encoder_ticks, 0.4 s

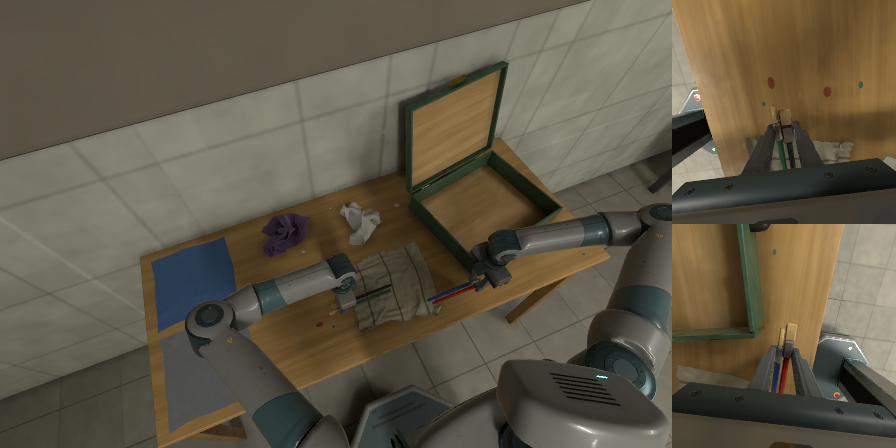R joints 86 65 -111 132 71 -73 -20, 422 -328 62, 0 0 -100, -100 1 0, 29. L joints 84 30 -104 112 78 -77 -6, 520 110 60, -1 1 -100, 100 0 -1, 33. Torso joints 742. Base. Camera 139 231 1168, 52 -16 -84, -36 -93 -4
3030,2787,780,3547,2858,1219,1825,29,2998,2394,867,3326,2937,1171,1979,33,742,0,0,2048

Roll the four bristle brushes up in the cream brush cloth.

3015,2678,803,3541,2860,1201,1926,23,2977,2248,874,3259,2932,1164,2060,28,741,0,0,2048
